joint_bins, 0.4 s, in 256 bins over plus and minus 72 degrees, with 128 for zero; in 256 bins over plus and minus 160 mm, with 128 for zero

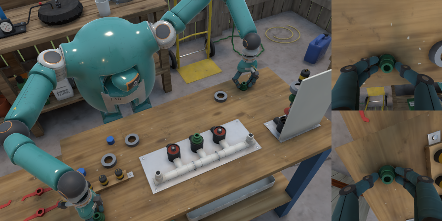R joints 92 54 -65 72 86 -89 -128, 604 -240 875, 1 0 -100, -97 26 0, 36, tips 0 -27 145, 12 26 147, -12 26 147. L joints 69 130 -85 118 -71 53 -98, 262 552 875, 1 -1 -100, -13 -99 1, 36, tips 0 26 146, 12 -26 147, -12 -26 147. Torso joints 433. Base. Camera 1011 -71 1725, -65 19 -73, 37 93 -9

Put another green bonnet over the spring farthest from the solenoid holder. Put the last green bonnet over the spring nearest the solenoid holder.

129 128 128 129 129 127 128 47 128 128 128 128 125 128 128 128 128 133 129 127 128 128 131 128 44 128 128 128 128 128 128 128 132 128 128 128 128 128
